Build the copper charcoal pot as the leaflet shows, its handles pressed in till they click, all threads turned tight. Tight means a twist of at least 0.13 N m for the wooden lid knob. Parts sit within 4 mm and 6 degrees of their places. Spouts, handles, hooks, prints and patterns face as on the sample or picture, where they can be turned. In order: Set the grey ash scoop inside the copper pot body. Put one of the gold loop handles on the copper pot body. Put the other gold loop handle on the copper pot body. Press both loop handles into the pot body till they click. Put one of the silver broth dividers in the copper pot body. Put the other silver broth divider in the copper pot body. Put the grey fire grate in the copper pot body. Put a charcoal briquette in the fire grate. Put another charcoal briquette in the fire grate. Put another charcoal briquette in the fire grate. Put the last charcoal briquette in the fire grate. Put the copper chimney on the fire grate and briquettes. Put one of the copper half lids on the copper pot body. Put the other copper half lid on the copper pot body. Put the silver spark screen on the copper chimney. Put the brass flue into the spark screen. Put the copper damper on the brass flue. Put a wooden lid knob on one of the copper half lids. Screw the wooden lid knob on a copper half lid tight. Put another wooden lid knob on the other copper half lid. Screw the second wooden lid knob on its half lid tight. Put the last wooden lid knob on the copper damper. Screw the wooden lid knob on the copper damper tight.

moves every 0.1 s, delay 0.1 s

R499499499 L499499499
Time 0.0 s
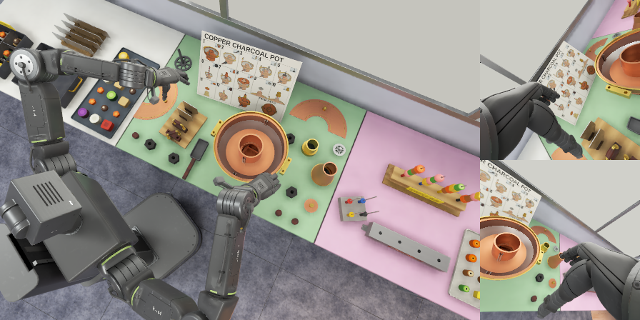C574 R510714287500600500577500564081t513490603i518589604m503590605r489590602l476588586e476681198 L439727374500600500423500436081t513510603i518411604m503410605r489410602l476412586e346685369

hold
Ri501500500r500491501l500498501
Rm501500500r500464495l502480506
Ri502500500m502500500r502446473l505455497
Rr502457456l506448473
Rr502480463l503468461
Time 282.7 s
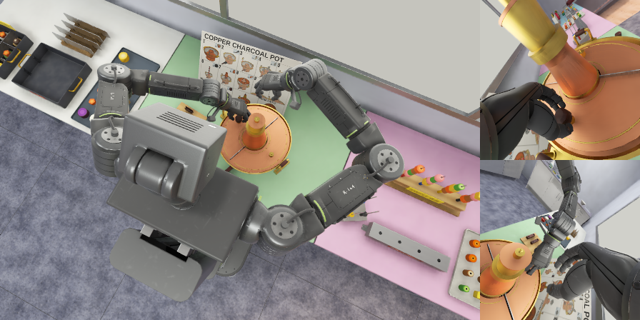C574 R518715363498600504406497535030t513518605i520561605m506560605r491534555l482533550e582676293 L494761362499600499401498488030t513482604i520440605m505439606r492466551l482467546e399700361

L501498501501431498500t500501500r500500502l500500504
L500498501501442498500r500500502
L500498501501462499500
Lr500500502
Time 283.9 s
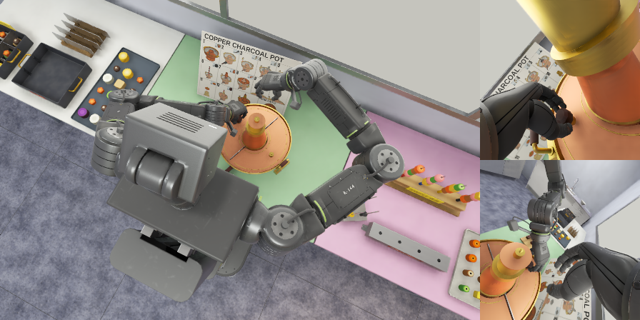C574 R518715363498600504406497535030t513518605i520561605m506560605r491534555l482533550e582676293 L494761362501600500432501426023t513479604i520444606m505443606r492466555l482467550e402714352

Lt500498499m500502499
L498501499500505500500t500493498i499505499m500504498r500500499l501500499
L498501499500522500500t500490498i499506499r500500497l501500498
L499500499500541501500i499505499e487470520
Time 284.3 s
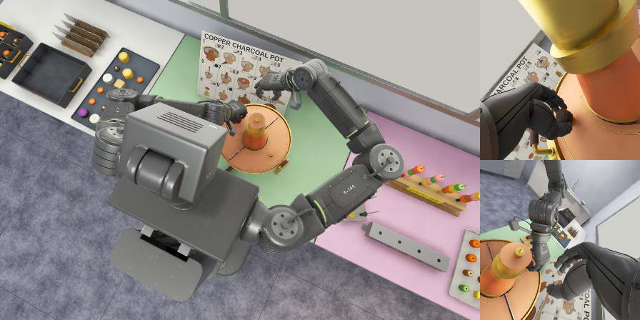C574 R518715362498600504406497535030t513518605i520561605m506560605r491534555l482533550e582676293 L494761362501600500427500431021t513478604i520446605m505444605r492466554l482467549e401713352

L499500499501557500500i499505499m500505499l501500498
L499499500500563500500t500490497i499505498m500506498r500500498l501500498
L498499501500565499500t500489497i499505498r500500498
L499498502500565499500m500507498r500500498l500500498
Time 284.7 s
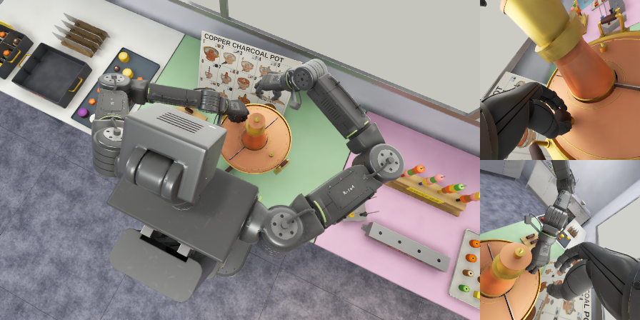C574 R518715363498600504406497535030t513518605i520561605m506560605r491534555l482533550e582676293 L494762362499600500402499482018t513477604i520447605m505444605r492466552l483467547e398703359

L500498502500564499500r500500498l500500498
L501497502500564499500r500500498
L501498500499565499500r500500498l500499498
L501498499499567499500
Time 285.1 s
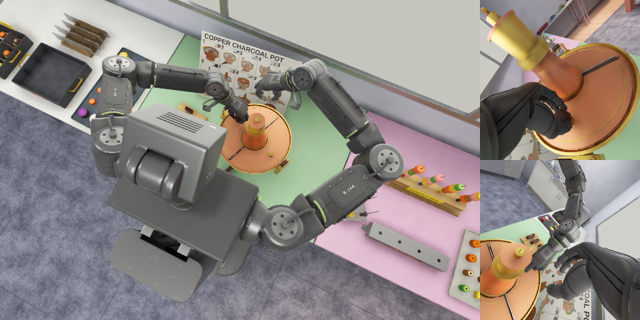C574 R518715362498600504406497535030t513518605i520561605m506560605r491534555l482533550e582676293 L493762363499600502414498552018t514477604i520447605m505445605r492466549l482467545e405693366

L502498498499567499500e554502505
L502497497499563499500t499489497r500499499l500499499e557491507
L501497498499546500500
L501497498e528489504
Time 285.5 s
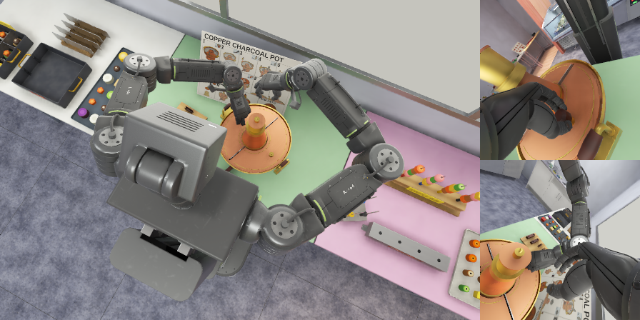C574 R518715363498600504406497535030t513518605i520561605m506560605r491534555l482533550e582676293 L494762363501600500476500597018t514477604i520447605m505445605r492466548l482465543e423692369

Le514494502
Lt498489497r499499499
hold
hold
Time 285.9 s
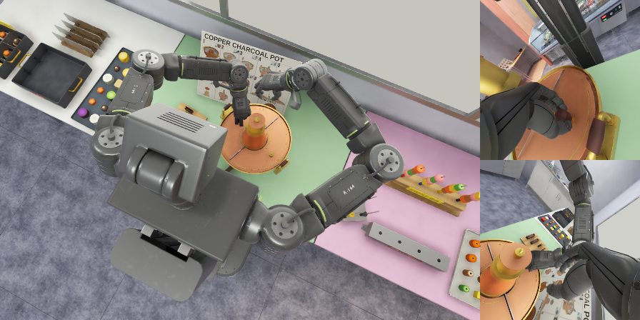C574 R518715362498600504406497535030t513518605i520561605m506560605r492534555l482533550e582676293 L494761363501600500484500599018t514477604i520447605m505445605r492465547l482465543e426691370

hold
Le500509496
Lt497489497r500499500e499515494
hold
hold
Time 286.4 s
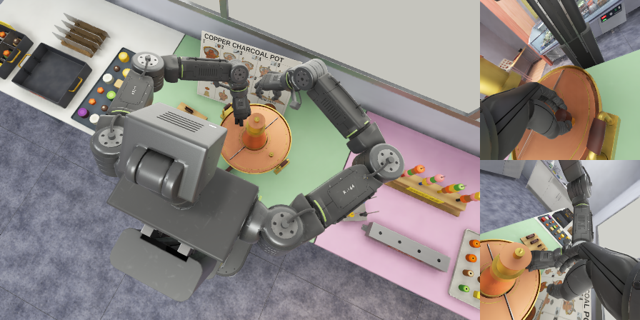C574 R518715363498600504406497535030t513518605i520561605m506560605r491534555l482533550e582676293 L494761363500600500484500599018t514477604i520447605m505445605r491464547l482465543e426692369

hold
hold
L501499498500522500500e524487503
L501499497500543500500e550465506
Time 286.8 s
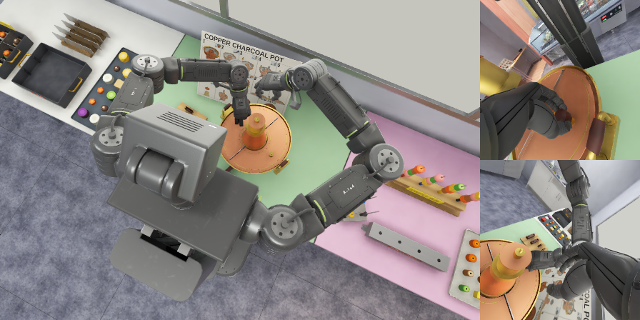C574 R518715363498600504406497535030t513518605i520561605m506560605r491534555l482533550e582676293 L494761363500600500485500599018t514477604i520447605m505445605r491464547l482465543e425694368

L502499498500561500500e572446503
L502498499501563500500i500502500m500505498e577443497
L501497500501546500500e558457493
L500497499501526501500t496486496m500504498
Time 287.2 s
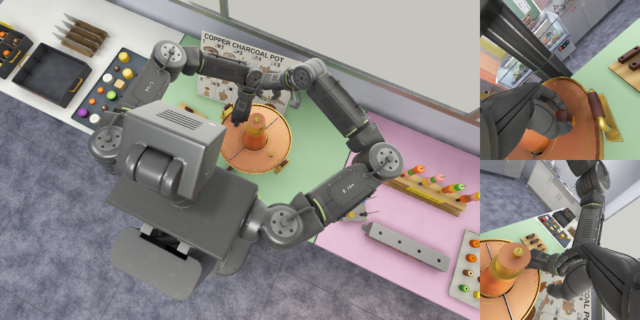C574 R518715363498600503406497535030t513518605i520561605m506560605r491534555l482533550e582676293 L494762363501600500550499586019t514478604i520447605m505446605r491464547l482465543e448677369

hold
hold
hold
L500499498
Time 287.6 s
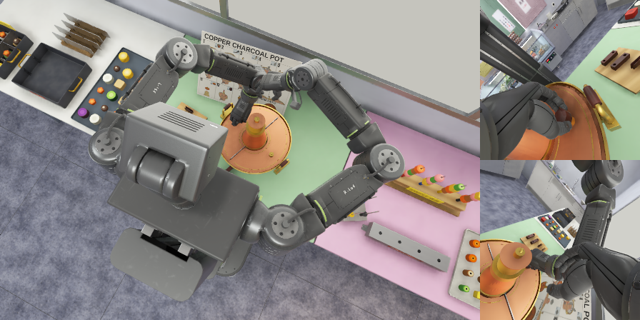C574 R518715363498600504406497535030t513518605i520561605m506560605r491534555l482533550e582676293 L494761363500600500557500582019t513477604i520447605m506445605r491464547l482465543e451675368

hold
hold
Lt499494499i499502500m500504499
L500498497500499500500t500501500i500501500m500501500
L501498497i500499500m500499500
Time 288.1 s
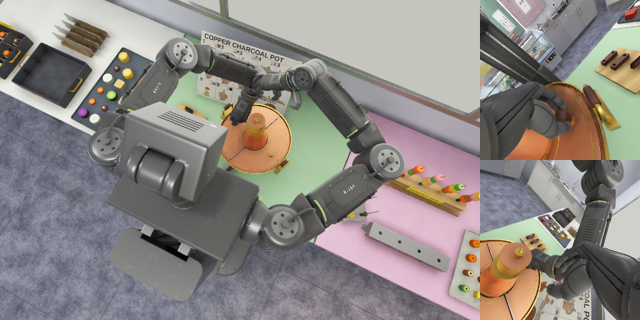C574 R518715363498600504406497535030t513518605i520561605m506560605r491534555l482533550e582676293 L494761363500600500557500582019t512477604i520447605m506444605r491464547l482465543e451675368

L502498496500495500500t500501500i500498500m500498500
L502499497500480499500t499501500i500497500m500497500
L500499498500462499500t499502500i500498500m500497500e475502509
L499499499500447499500t500504500i500494499m500496500r500501503l500500502
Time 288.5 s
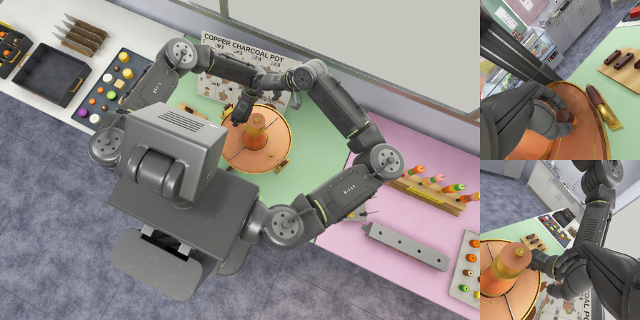C574 R518715362498600504406497535030t513518605i520561605m506560605r491534555l482533550e582676293 L495761362500600500552500585025t513480605i521444606m506442605r491464547l482465543e450675369

L498499500499441500500l500501503
L498499500499439500500t500502500i499496500r500502506l501502505
L499499500499439500500t500499500
L499499499499439499500t500499500r500500503l500500502e449501506
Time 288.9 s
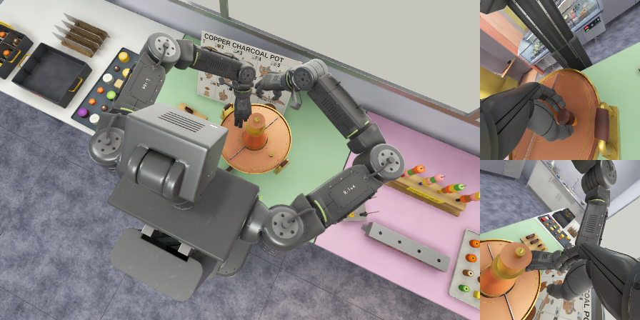C574 R518715363498600504406497535030t513518605i520561605m506560605r491534555l482533550e582676293 L495761362500600501493499600033t513484605i521439605m506438605r491465551l482466546e437675372

L499499499499442499500r500500502l500500501
L499498498499458499500r500500502l500500501
hold
L500499498500492499500l500500501
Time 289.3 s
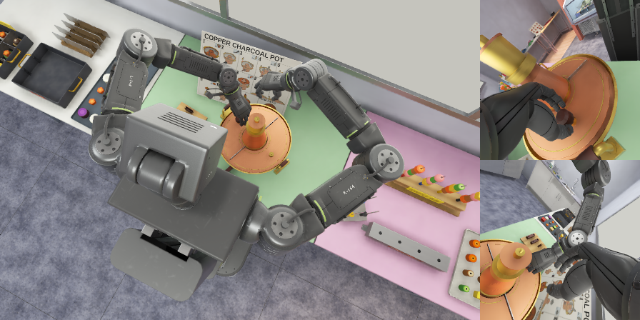C574 R518715362498600504406497535030t513518605i520561605m506560605r491534555l482533550e582676293 L494761362500600500432500573032t513483605i520438606m506438605r491466555l482467549e421673374

L500499499l500500501
hold
hold
Lt500495500i500506500m500506500
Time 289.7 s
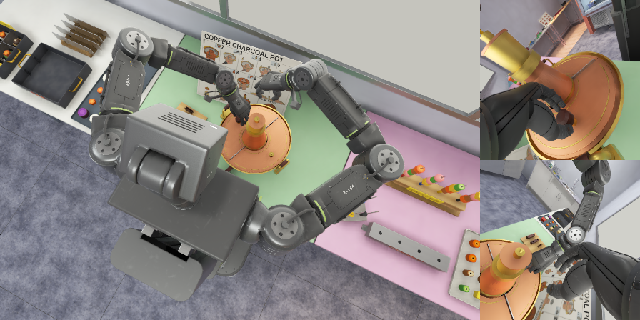C574 R518715363498600504406497535030t513518605i520561605m506560605r491534555l482533550e582676293 L495761362501600500429500571032t513483605i520438606m506438605r491466555l482467550e420673374

L498500500500501500500
Lt500495500i500506500m500506500
L499500500500502500500t500501500i500506500m500506500
L499500499i500506500m500501500
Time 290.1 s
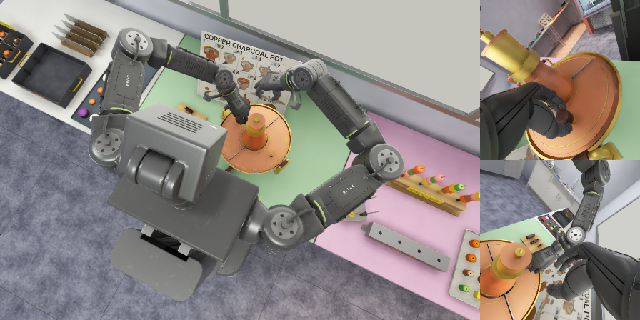C574 R518715363498600504406497535030t513518605i520561605m506560605r491534555l482533550e582676293 L494761363501600500430500572023t513480605i520445606m506444606r491466555l482467550e420674374

L499501499500505500500t500495499i500502499m499502499
L499501499500521500500t501488497i499502498m499503498r500500499l501500499
L499501499501540500500t501486497m500504498r500500497l501500498
L500500499501556500500t500489497i499503499e541514495
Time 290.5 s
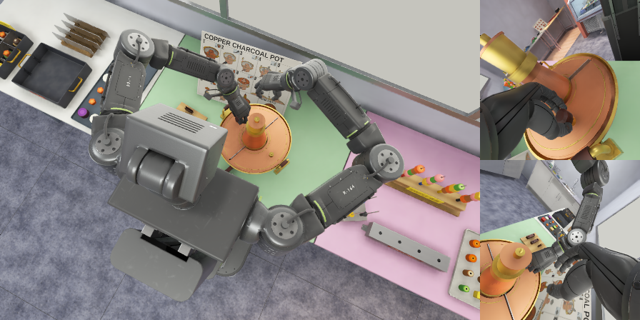C574 R518715362498600504406497535030t513518605i520561605m506560605r491534555l482533550e582676293 L494761363501600500439500579021t513479604i520446605m505445605r491466555l482467549e421675374

L500499499500562500500t500489498i500505499m500505498l501500498
L500499498500564501500t500488497i500506499m500506498r500500498l501500498e555506491
L500499498500561501500t500487497m499507498r500500498e553501489
L500499498501544501500r500500498l500500498
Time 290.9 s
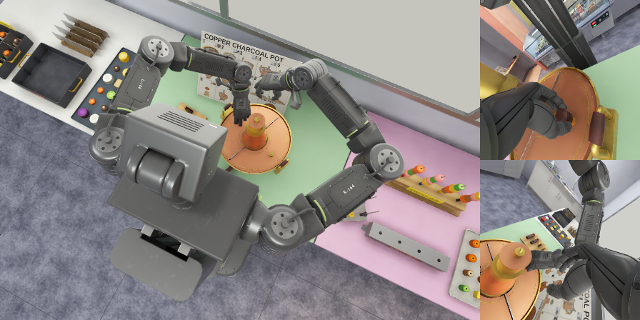C574 R518715363498600504406497535030t513518605i520561605m506560605r491534555l482533550e582676293 L494762363501600500512500599020t513478604i520447605m505445605r492466551l483467546e438679372

L500499499500525500500r500500498l500500498
Lr500500498
L499499499500503500500
hold
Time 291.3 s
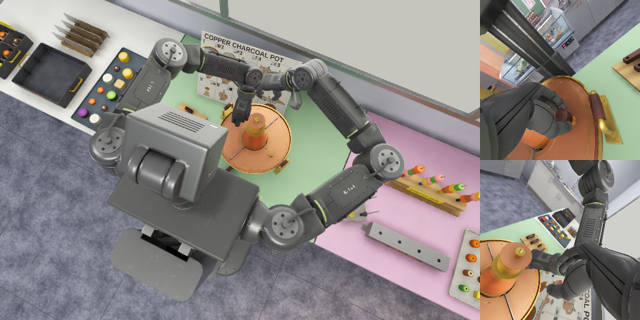C574 R518715363498600504406497535030t513518605i520561605m506560605r492534555l482533550e582676293 L494761363501600500533500595019t514478604i521446605m505445605r492466549l482467545e443678370

Lt498491498i499504499m501504499r500499498l500499499
Lt499496499i499502499m500502499r500500499
L500499499500499500500t501500500i500501500m500501500r500500501l500500501
Lt500501500i500499500m499499500l500501501
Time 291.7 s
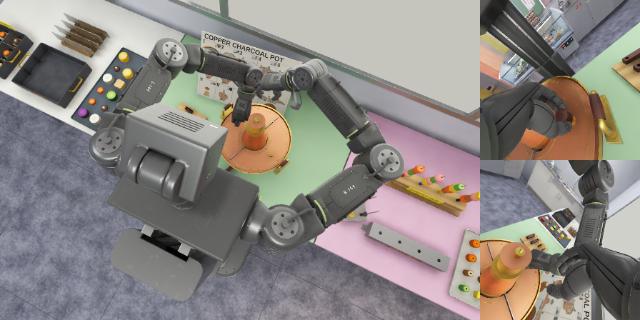C574 R518715363498600504406497535030t513518605i520561605m506560605r491534555l482533550e582676293 L494761363500600500533500594021t514479605i520446605m505445606r492466549l482466544e444678370

L500498498500498500500t500501500i500498500m500498500r500500501
L500498498500487500500t500502500i500498500m500498500
L500499498500468500500t500503500i500497500m500497500e478497506
L499499499500450500500t499504500i500495500m500495500r500500502l500500501
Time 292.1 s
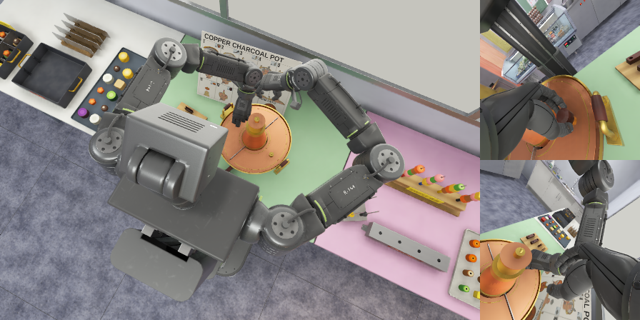C574 R518715362498600504406497535030t513518605i520561605m506560605r491534555l482533550e582676293 L494761362500600500526500597025t514481605i521443606m505443606r492466550l482467545e443678370

L498499500500439500500t499503500e453494509
L498499500500435500500t499500500l500499503
L499499500500434499500r500500502l500500503e455487506
L499499499499445499500
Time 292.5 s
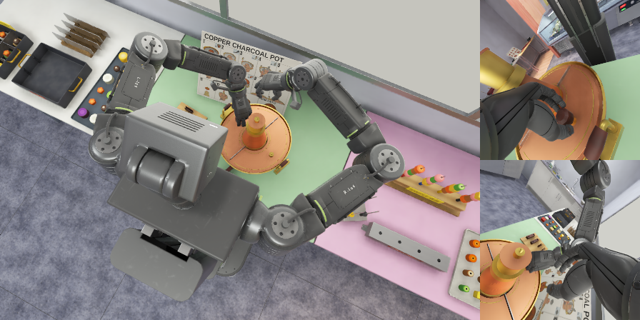C574 R518715363498600504406497535030t513518605i520561605m506560605r491534555l482533550e582676293 L494761363500600501461499592032t513483605i520439605m505438606r492466551l482467547e430676373

L500498499499465499500r500500502
L500498499499484499500r500500502l500500501
Ll501500501
Lr500500502l501500501
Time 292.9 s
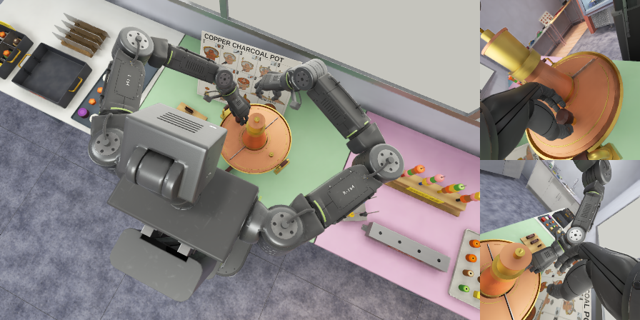C574 R518715362498600504406497535030t513518605i520561605m506560605r491534555l482533550e582676293 L494761363500600500428500570031t513482605i520439605m505438606r492466554l482467549e421673374

hold
Lt500497500i499504500m501504500l500500501
Lt500495500i499506500m501506500
L499499499500501500500t500495500m500506500
Lt500498500i500506500m500506500
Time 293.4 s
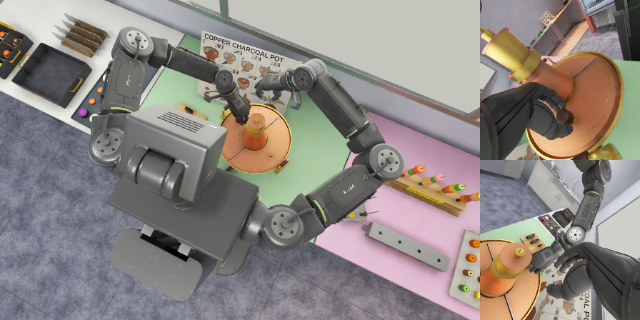C574 R518715363498600504406497535030t513518605i520561605m506560605r491534555l482533550e582676293 L494761363501600500428501570025t513480605i520443606m506442606r492466556l482467550e420673374

L499499499500502500500t500500499i500501500
L498500499t500494498i500503499m500503498
L498501499501505500500t501488497i499504498m500504497r500500498l500500498
L498501499501523500500t501484496i499506498m500506497
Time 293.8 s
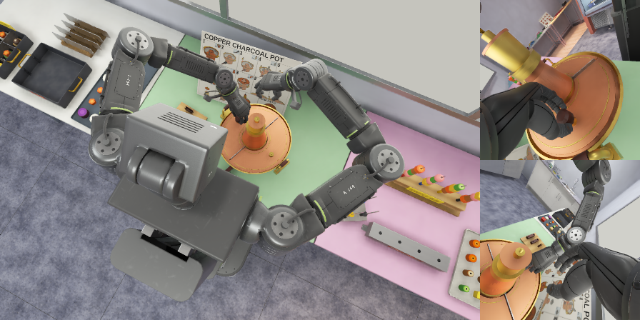C574 R518715363498600504406497535030t513518605i520561605m506560605r491534555l482533550e582676293 L494761363501600500430501571022t513480604i520445605m505445606r492466556l482467550e420673374

L499500499501544500500i499506498r500500497l501500498e529514497
L500500499500560500500t501487497l501499498
L501499499500567500500m499507498r500500498e554511492
L501499498500569500500t500488497r500500498l500500498
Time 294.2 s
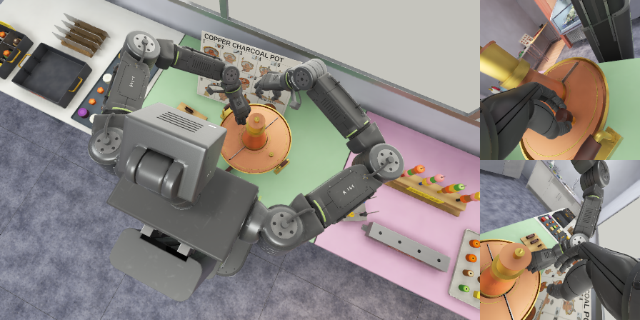C574 R518715363498600504406497535030t513518605i520561605m506560605r491534555l482533550e582676293 L494762363501600500470500595019t514477604i520446605m506445605r492466553l483466547e431678373

L500499498501566501500e556503488
L500499498500547501500t499488497r500500498l500500498
L500499499500526501500
Lr500500498l500500498
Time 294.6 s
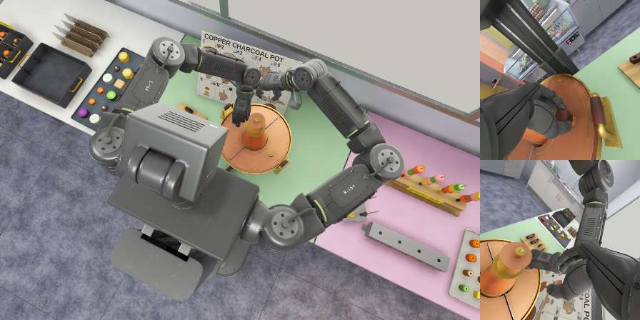C574 R518715363498600504406497535030t513518605i520561605m506560605r491534555l482533550e582676293 L494762363501600500531500595019t514477604i520446605m505445605r492467551l482467546e443678370

L499499499501503500500
hold
Lt497492498i500503499m501504498r499499499l500499499
hold
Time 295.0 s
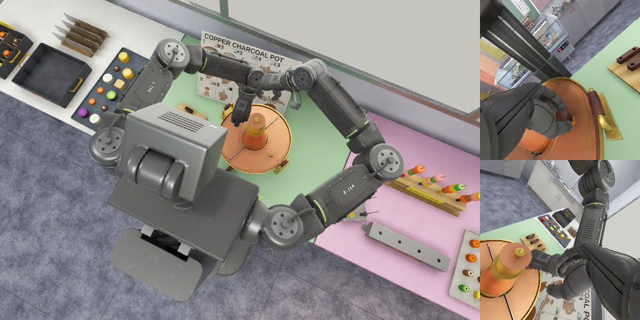C574 R518715363498600504406497535030t513518605i520561605m506560605r491534555l482533550e582676293 L494762363501600500539500592019t514477604i520446605m505445605r492467549l482467544e445678370

Lt499496499i500502500m500502499
L499498498500499500500t501500500i499500500m499501500r501501501l500501500
L500498498t501501500i499499500m499500500
L500498498500498500500t501501500i500498500m500499500
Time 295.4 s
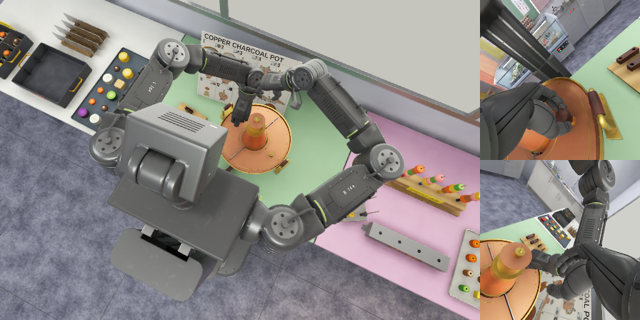C574 R518715363498600504406497535030t513518605i520561605m506560605r491534555l482533550e582676293 L494761363500600500539500592021t514478604i520445605m505444605r492466548l482466543e445678370

L501498499500487500500t500501500i500498500m500498500
L500499499500466500500t500502500i500497500m500497500e477500506
L499499499500446500500t500503500i500497500m500497500
L498500499500434500500e448496510
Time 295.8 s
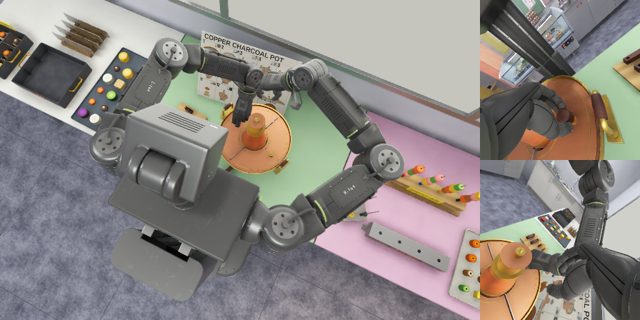C574 R518715362498600504406497535030t513518605i520561605m506560605r491534555l482533550e582676293 L495761362500600500527499596026t514480605i520442605m505442605r493467549l482467543e442678371

L498499500499430499500t499501500m500498500r500500501l500500501e447493509
L498499500499429499500i500499500r499500503l500500504
L499498500499441499500i500499500
L499498498499462499500t499500500m501499500
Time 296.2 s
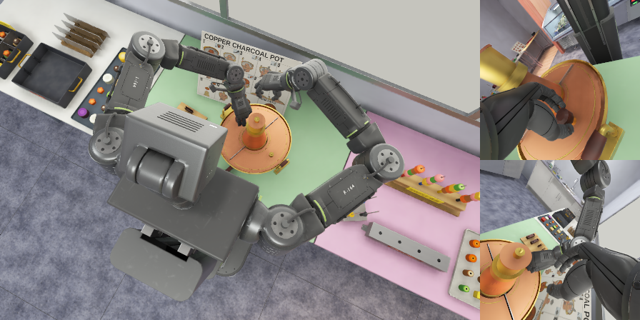C574 R518715363498600504406497535030t513518605i520561605m506560605r491534555l482533550e582676293 L494761363500600501445499584030t514482605i520440605m505439605r492467551l482467546e423674374

L500498498i500499500r500499503
Lr500499503l500500501
Ll500500501
Lr500500502l500500501
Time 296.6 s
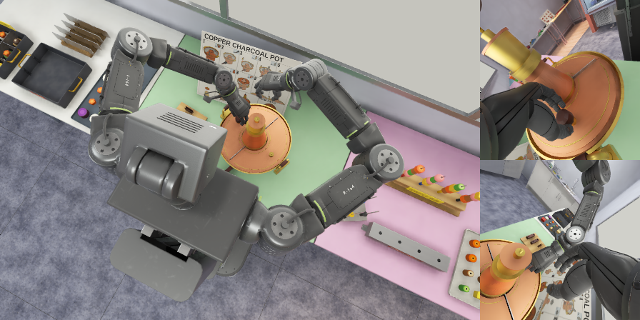C574 R518715362498600504406497535030t513518605i520561605m506560605r491534555l482533550e582676293 L494761362500600500427500569031t513483605i520439605m506439605r492466554l482467548e420673374

Lt500497500i500502500m500503500l501500502
Lt500495500i500505500m500505500
L499500499t500495500m500505500
L499500500500501500500t500498500i500505500m500505500
